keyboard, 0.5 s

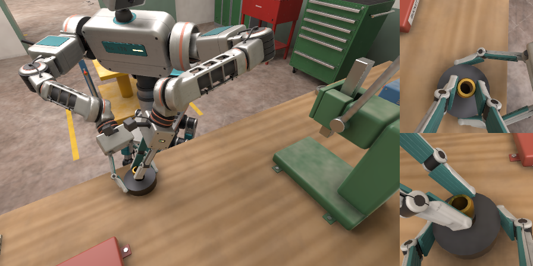R -200 561 394, 53 60 -59, -74 -1 -67, 96. L -195 510 394, -47 85 -24, -45 0 89, 30. Camera 1441, -1 68 73, 100 1 0

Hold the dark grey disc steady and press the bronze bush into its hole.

R> x10 L> d1 f9 x30
